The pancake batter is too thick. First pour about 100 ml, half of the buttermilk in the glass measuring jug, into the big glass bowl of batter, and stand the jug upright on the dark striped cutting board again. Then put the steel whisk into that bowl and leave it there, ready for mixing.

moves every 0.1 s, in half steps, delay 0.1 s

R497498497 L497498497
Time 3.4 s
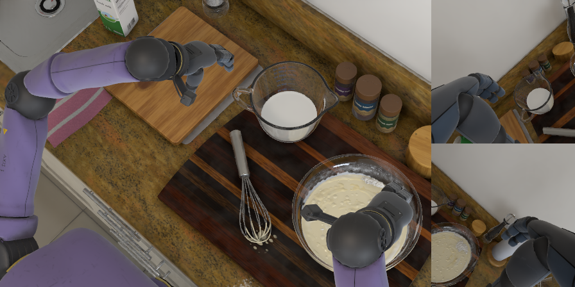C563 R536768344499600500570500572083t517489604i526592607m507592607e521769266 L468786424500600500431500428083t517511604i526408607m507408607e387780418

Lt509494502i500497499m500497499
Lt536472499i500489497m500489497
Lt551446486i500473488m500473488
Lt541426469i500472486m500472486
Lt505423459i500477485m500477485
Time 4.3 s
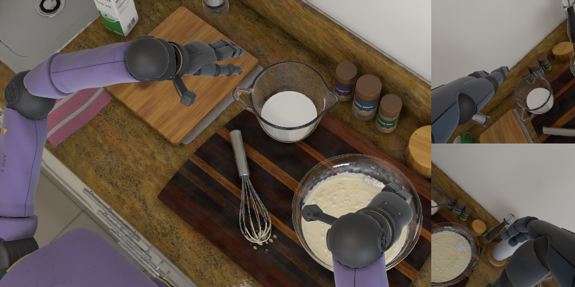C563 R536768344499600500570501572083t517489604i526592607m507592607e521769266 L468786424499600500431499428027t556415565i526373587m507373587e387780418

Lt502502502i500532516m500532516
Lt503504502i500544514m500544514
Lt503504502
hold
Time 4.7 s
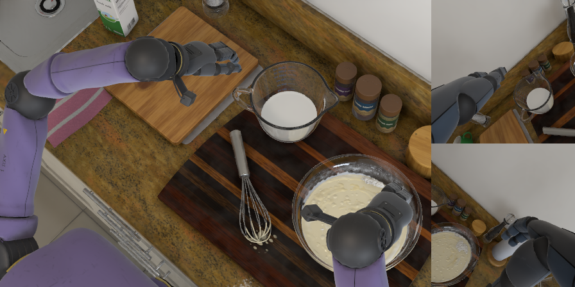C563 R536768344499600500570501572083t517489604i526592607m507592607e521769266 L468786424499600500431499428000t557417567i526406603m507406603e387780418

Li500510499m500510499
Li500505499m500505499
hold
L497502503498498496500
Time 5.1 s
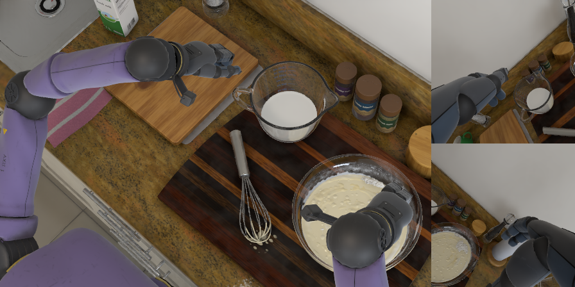C563 R536768344499600500570501572083t517489604i526592607m507592607e521769266 L468786424499600500431499428000t558419568i526421602m507421602e387780418

L496510510494494492500
L497520519489492485500
L497528524483488480500
L495532530481486476500
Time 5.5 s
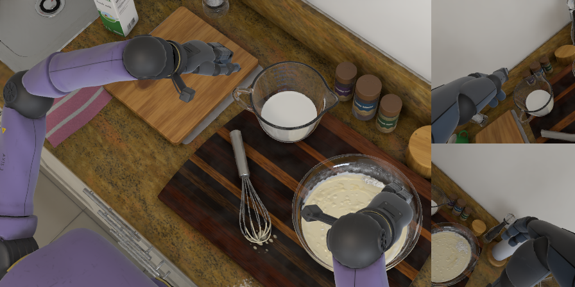C563 R536768344499600500570501572083t517489604i526592607m507592607e521769266 L469790427508600494435501424000t558419568i526421602m507421602e383785421

L495534530480486474500
L495534530480486474500
L496536529480484474500
L496536529480484474500
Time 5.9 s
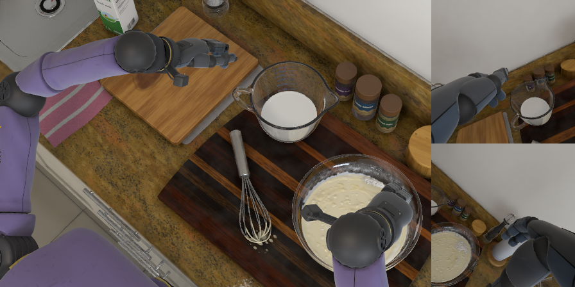C563 R536768344499600500570501572083t517489604i526592607m507592607e521769266 L469797434528594481443500417000t558419568i526421602m507421602e375795427

L496536529480486474500
L495536530480486474500
L495536530480484474500e464538508
R499498499 L496536529480484474500
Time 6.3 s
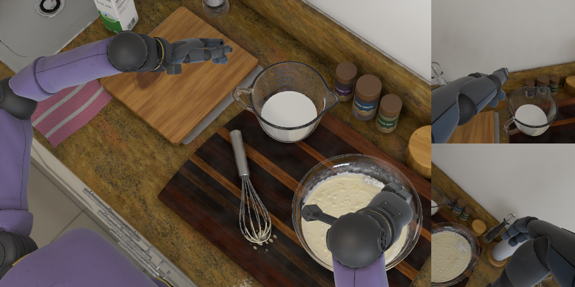C563 R536768344499600500570501572083t517489604i526592607m507592607e521768266 L469805440547583472453497412000t558419568i526421602m507421602e367804429

L497536527481486476500
L497536527481486476500
L496536529480486474500
L496536529480484474500
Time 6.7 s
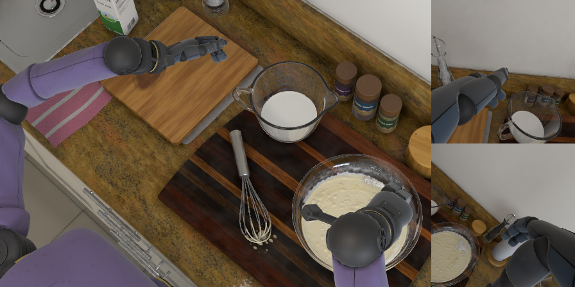C563 R536769344499600500570501572083t517489604i526592607m507592607e521768266 L469814447565568467462491408000t558419568i526421602m507421602e360812430

L497538527480484474500
L499538526481486476500
L497538527481486476500
L499538526480484474500
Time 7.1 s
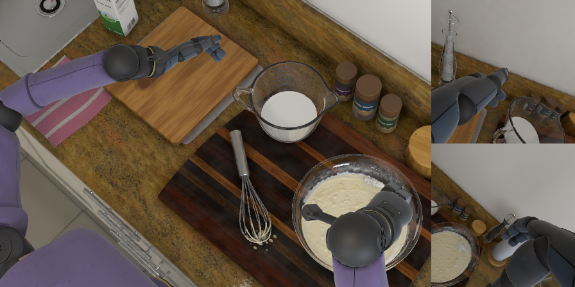C563 R536768344499600500570501572083t517489604i526592607m507592607e521768266 L469821452578552466469484406000t558419568i526421602m507421602e356818430

L500540521480484474500
L504546517480486474500e494530498
L505550512480486474500
L507554504481484476500
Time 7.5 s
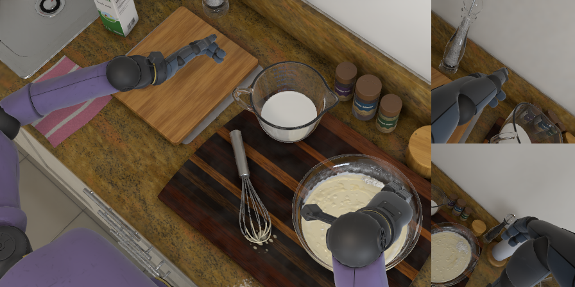C563 R536769344499600500570501572083t517489604i526592607m507592607e521769266 L470831458591528470477474406000t558419568i526421602m507421602e353827429

L510558498480484474500
L512560495480486474500
L514560493480486477500
L512554492483488480500
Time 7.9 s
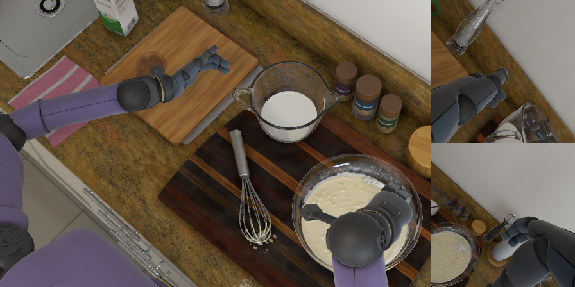C563 R536768344499600500570501572083t517489604i526592607m507592607e521769266 L473844459597506478481464409000t558419568i526421602m507421602e355842426

L508540494488490484500
L504524496492492488500e516552479
Le511528488
L500498497500500500500
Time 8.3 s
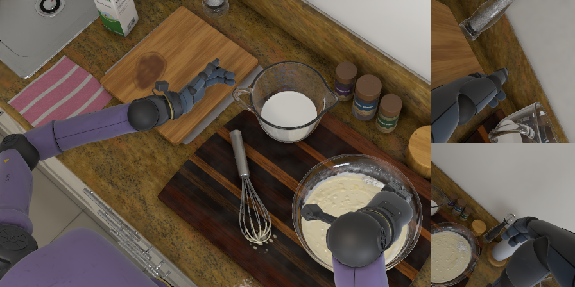C563 R536768344499600500570501572083t517489604i526592607m507592607e521768266 L475852458599494484483458411000t558419568i526421602m507421602e357853422

hold
hold
L499498499
hold
L501498496
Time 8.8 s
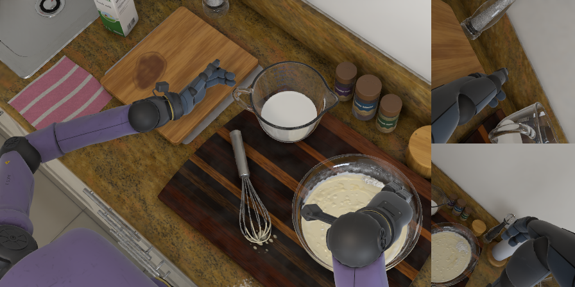C563 R536768344499600500570501572083t517489604i526592607m507592607e521769266 L475851458599494484483458411000t558419568i526421602m507421602e357852422

L512498489
L523498480500498500500
L528498477e535530488
L530498475e537536485
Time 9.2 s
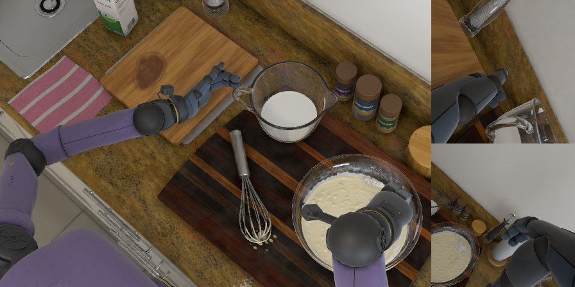C563 R536768344499600500570501572083t517489604i526592607m507592607e521768266 L479852455599495485484458411000t558419568i526421602m507421602e361856420

L530500475500498500500e537530488
L531500477e536520489
L528498477e535514491
L523498480e529512491
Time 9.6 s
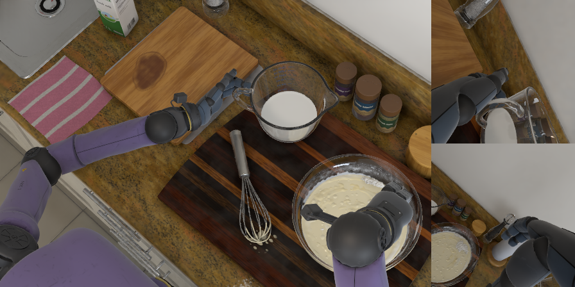C563 R536768344499600500570500572083t517489604i526592607m507592607e521768266 L486852451599495486485458410000t558419568i526421602m507421602e368861418

L513500488500498500500e518508495
hold
hold
hold
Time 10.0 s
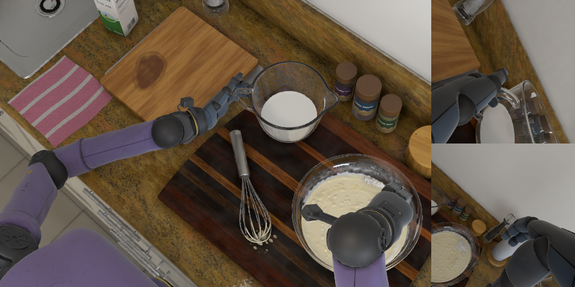C563 R536768344499600500570501572083t517489604i526592607m507592607e521769266 L488852449599495486485458410000t558419568i526421602m507421602e370862417

hold
L499496499
L497494497
hold
L497496497
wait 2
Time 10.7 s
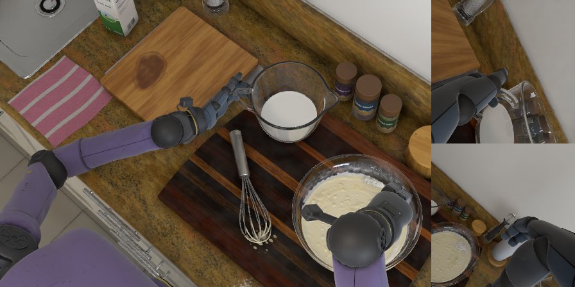C563 R536768344499600500570501572083t517489604i526592607m507592607e521769266 L488852449599495486485458410000t558419568i526421602m507421602e370862417

Li500515497m500515497
hold
Li500515497m500515497
Li500514495m500495501
Li500514494
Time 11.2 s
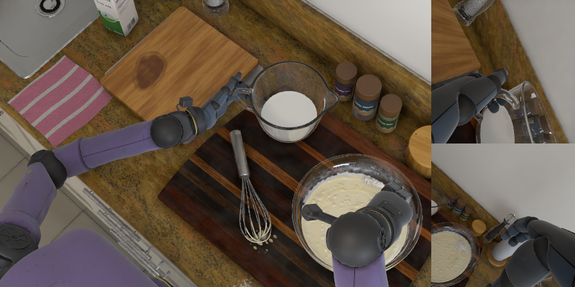C563 R536768344499600500570501572083t517489604i526592607m507592607e521769266 L487852449599495487486458410000t558419568i526436599m507436599e370862417

Li500503499m500503499
Lt499499500i500505498m500505498
Lt498499500i500507497m500507497
Lt497498500i500509496m500509496
Lt496498499i500510494m500510494
Lt496498499i500510493m500510493
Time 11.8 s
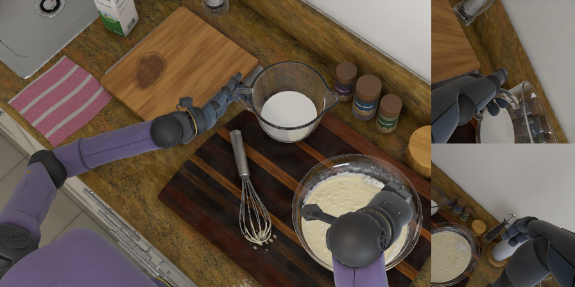C563 R536768344499600500570501572083t517489604i526592607m507592607e521769266 L488852449599495487486458410000t557418568i526444595m507444595e370862417

Lt496498499i500510493m500510493
Lt497499499i500508493m500508493
Li500506493m500506493
Lt498499500i500505495m500505495
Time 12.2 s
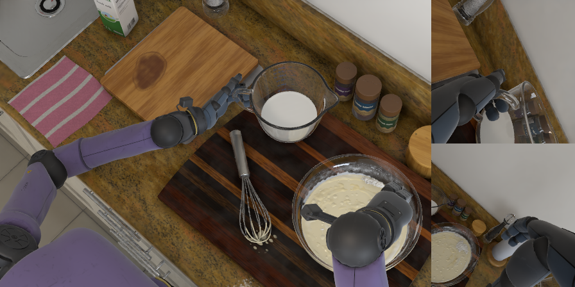C563 R536768344499600500570501572083t517489604i526592607m507592607e521769266 L488852449599495486485458410000t552416567i526455587m507455587e370862417

L500494497t498499500i500503496m500503496
L501490496i500503496m500503496
L503488497i500503496m500503496
L503486497i500502496m500502496
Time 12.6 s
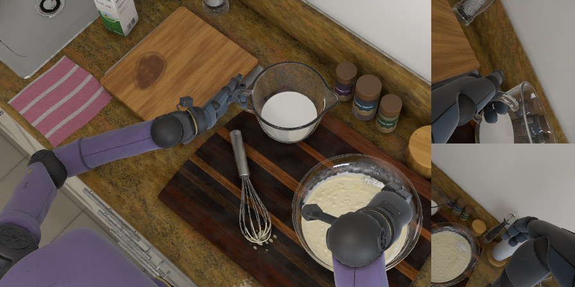C563 R536768344499600500570501572083t517489604i526592607m507592607e521769266 L488851449599495486485458410000t550415566i526459582m507459582e370862417

L503484497i500503496m500503496
L503480497i500503496m500503496
L503480497i500503495m500503495
L503480497i500503494m500503494
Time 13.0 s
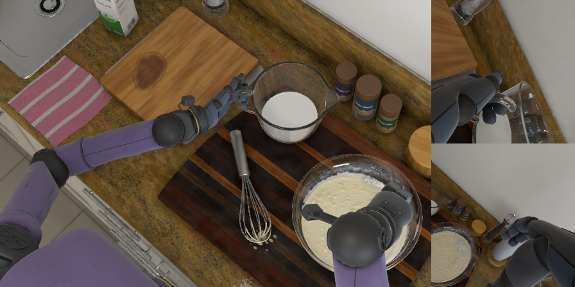C563 R537769344499600500570501572083t517489604i526592607m507592607e521768266 L489849449599495486485458411000t550415566i526462578m507462578e372861418

L501480499501500501500i500503493m500503493
L503478500i500503492m500503492
L504478498502500504500i500503493m500503493
L505480497i500503491m500503491
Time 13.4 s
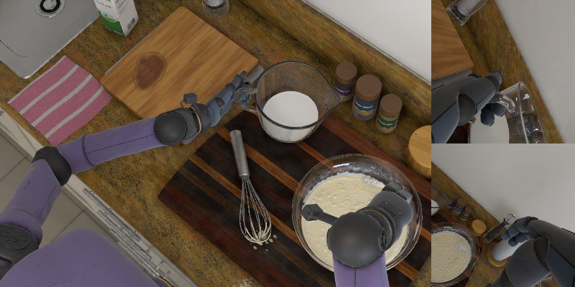C563 R537768344499600500570501572083t517489604i526592607m507592607e521768266 L490847448599495486485458410000t550415566i526464574m507464574e373860418

L505482497502500504500
L505482497502500504500i500502491m500502491
L507482495502500504500i500502491m500502491
L510480495502500504500i500502491m500502491
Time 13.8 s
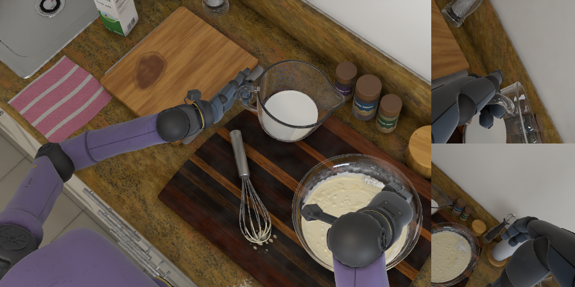C563 R537768344499600500570501572083t517489604i526592607m507592607e521768266 L493844448599498486486458410000t550415566i526468570m507468570e376857420

L511478496502500507500i500502491m500502491
L511480496502498507500i500501491m500501491
L510480495502500507500i500501491m500501491
L510482495502500507500t501501500i500501491m500501491
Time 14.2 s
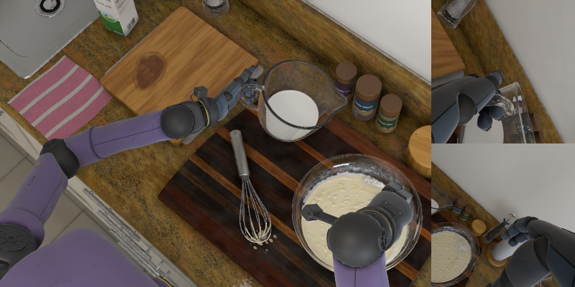C563 R537769344499600500570501572083t517489604i526592607m507592607e521768266 L496841447599502486489459410000t550415566i526472567m507472567e380855421

L512478495502500507500t503501501i500501491m500501491
L514476493502500507500t505502501i500500491m500500491
R497496497 L515474495t506503501i500500491m500500491e523476507
L517472493500500503500t504502501i500500491m500500491
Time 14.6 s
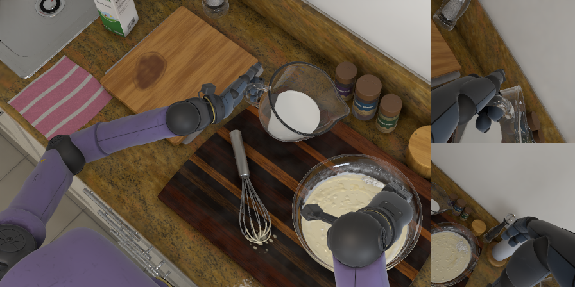C563 R537769344499600500570501572083t517489604i526592607m507592607e521768266 L499838447599508486490459409000t556417567i526474564m507474564e384851422

L517468493500500503500
L517464493i500500491m500500491
L515456492
L510442495501500496500
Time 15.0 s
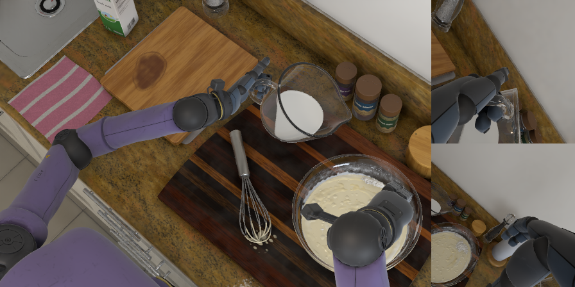C563 R537768345499600500570501572083t517489604i526592607m507592607e521768266 L503833446598511486492459409000t560419568i526474563m507474563e389847422

L503432497501500493500i500500491m500500491
L498430496499500492500
L497440497498500490500e510476504
L497462497i500500491m500500491
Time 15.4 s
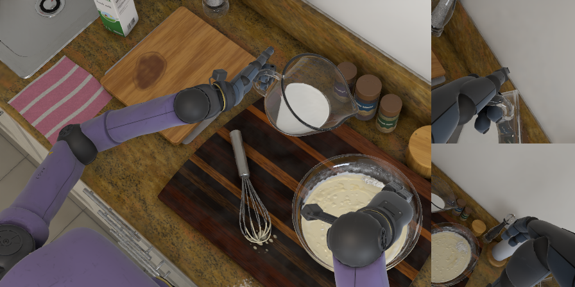C563 R537768344499600500570501572083t517489604i526592607m507592607e521768266 L505821445599508486491459409000t560419568i526475563m507475563e392841423

hold
Li500500491m500500491
hold
hold
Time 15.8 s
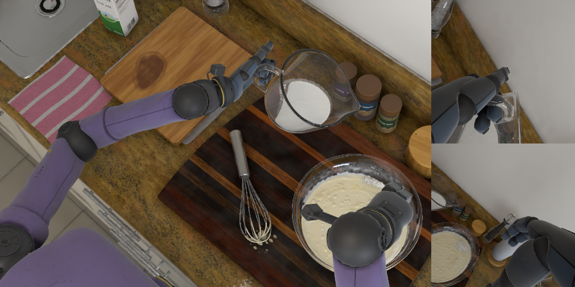C563 R537768344499600500570501572083t517489604i526592607m507592607e521768266 L505819445599507486490459409000t560419568i526475562m507475562e392841423

hold
L497490497
L497488497
hold
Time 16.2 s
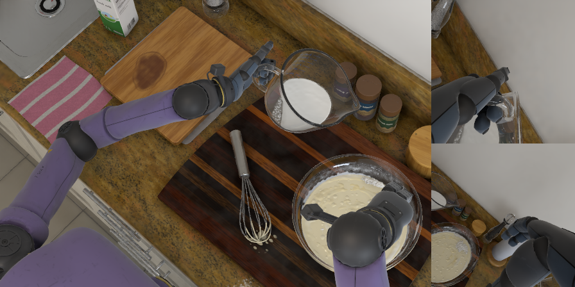C563 R537768344499600500570501572083t517489604i526592607m507592607e521768266 L505819445599507486490459409000t560419568i526475562m507475562e392841424

hold
hold
hold
Li500500491
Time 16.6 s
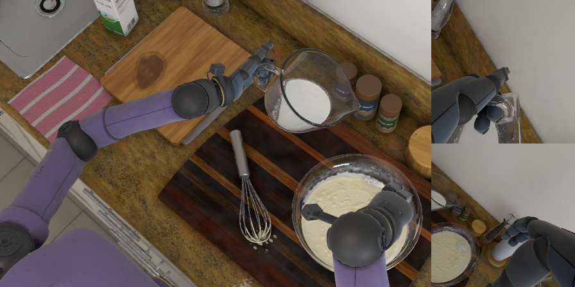C563 R537768344499600500570501572083t517489604i526592607m507592607e521768266 L505818445599507486490459409000t560419568i526475562m507475562e392841424

hold
hold
Lm500500491
hold
